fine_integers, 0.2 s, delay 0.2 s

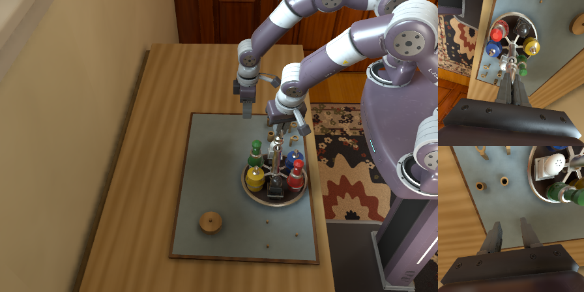R 488 -167 960, 0 0 -100, 0 100 0, 40. L 396 8 1052, 7 -22 -97, 97 25 1, 9. Base. Camera 506 795 1873, 5 -66 -75, -100 -5 -3
48841,-16730,95984,61,31403,33,4038,39598,807,105238,18032,23263,-1969,856,0,0,0

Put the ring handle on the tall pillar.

48837,-16713,95985,60,31406,26,4038,39575,889,104411,18029,23269,-1969,0,2,-9,-3
